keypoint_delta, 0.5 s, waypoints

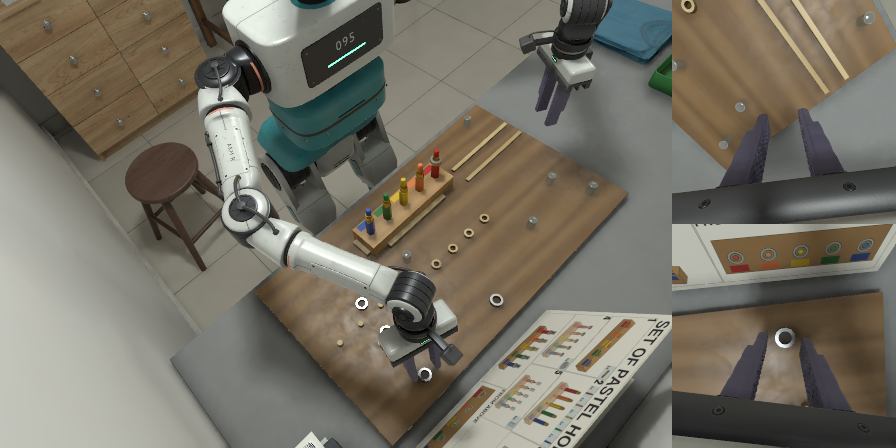R 46 913 231, 8 98 -16, -89 0 -46, 40. L 362 796 746, 0 100 0, -21 0 98, 36. Base. Camera 970, -11 84 53, 99 14 0

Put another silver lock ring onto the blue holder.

R502522494479500491519500511 L500500500500500500500500500 B500500500
